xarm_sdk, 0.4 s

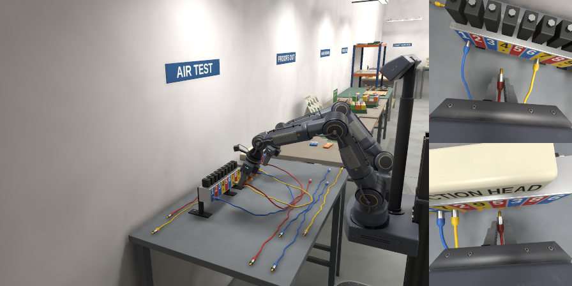R 638 -52 107, 43 0 -90, 0 -100 0, 13. L 594 352 149, 42 7 -91, 16 -99 0, 13. Base. Camera -42 1629 746, 50 -82 -27, -86 -51 -4
right.set_servo_cartesian([637.7, -52.3, 107.4, -179.8, -25.2, -0.2])
right.set_gripper_position(102)
left.set_servo_cartesian([593.7, 351.6, 148.9, -179.9, -25.1, 9.3])
left.set_gripper_position(103)
base.move(0.0, 0.0, 0.0)

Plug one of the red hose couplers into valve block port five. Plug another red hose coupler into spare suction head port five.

right.set_servo_cartesian([637.9, -52.5, 107.2, -179.8, -25.2, -0.2])
right.set_gripper_position(3)
left.set_servo_cartesian([635.3, 330.6, 111.9, -179.7, -25.4, 0.0])
left.set_gripper_position(0)
base.move(-0.1, 0.0, 0.0)
